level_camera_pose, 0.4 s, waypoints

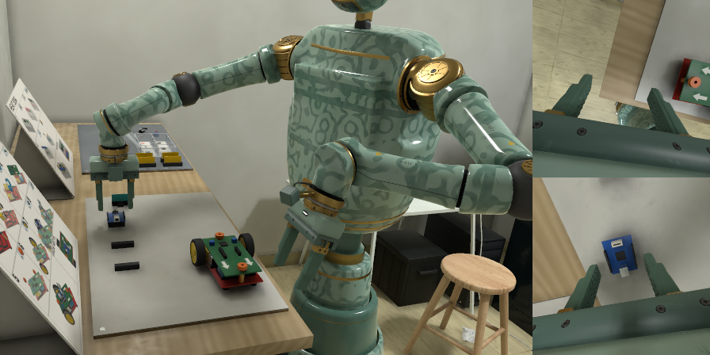R -332 499 1132, 1 100 1, 94 -2 34, 59. L 82 437 766, -31 94 -14, -41 0 91, 76. Base. Camera 1410, 3 33 94, 100 -9 0
R417625533501600501594498534059 L521609442469594486459500591076 B500500500

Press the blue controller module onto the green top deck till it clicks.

R417631533500600500594500535059
